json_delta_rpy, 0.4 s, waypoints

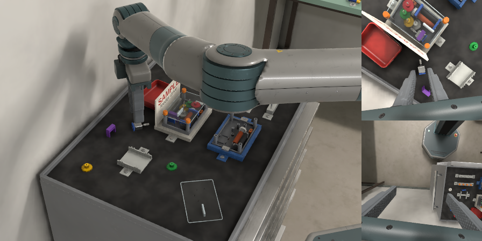R 471 -224 416, 0 0 -100, 0 100 0, 128. L 697 394 52, -1 0 -100, -76 65 1, 30. Base. Camera 121 1153 858, 38 -65 -66, -85 -53 3

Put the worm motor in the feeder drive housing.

{"right": {"position": {"x": -0.2, "y": -0.1, "z": 0.0}}, "left": {"position": {"x": 0.1, "y": 0.8, "z": -29.8}, "rotation": {"roll": 0.0, "pitch": -0.4, "yaw": 0.5}}, "base": {"forward": -0.1, "left": 0.0, "turn_left": 0.0}}
